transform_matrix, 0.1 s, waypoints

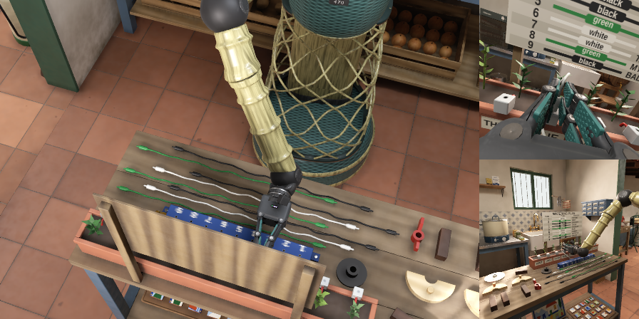R 997 -111 945, 99 -15 -3, -15 -99 -1, 11. Base. Camera 1556 -59 2308, -51 -10 -85, -18 98 0
matrix: 0.031 -0.149 0.988 0.997 -0.010 -0.989 -0.149 -0.111 0.999 -0.005 -0.032 0.945; gripper: 0.011
base: 0.000 0.000 0.000

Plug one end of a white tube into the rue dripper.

matrix: 0.036 -0.149 0.988 0.997 -0.011 -0.989 -0.149 -0.111 0.999 -0.006 -0.037 0.945; gripper: 0.000
